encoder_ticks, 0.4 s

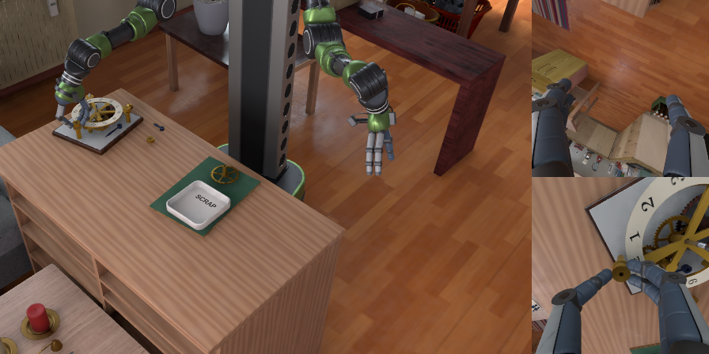R joints 5 17 74 -12 -53 -161, 635 -290 887, -1 0 -100, -94 35 0, 19, tips 0 -19 145, 12 17 146, -12 17 146. L joints 41 35 74 -29 -110 -44, 531 686 1057, 33 34 -88, -94 6 -33, 126, tips 0 75 145, 12 -74 147, -12 -74 147. Torso joints 746. Base. Camera 1766 919 2073, -68 -31 -67, -45 89 4
2108,2243,2892,1906,1443,219,19,0,-19,145,12,17,146,-12,17,146,2515,2449,2885,1717,795,1549,126,0,75,145,12,-74,147,-12,-74,147,746,0,0,2048

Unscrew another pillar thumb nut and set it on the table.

2054,2321,2777,1611,1194,852,28,0,-22,145,12,23,146,-12,21,146,2515,2449,2884,1716,795,1550,126,0,75,145,12,-74,147,-12,-74,147,746,0,0,2048
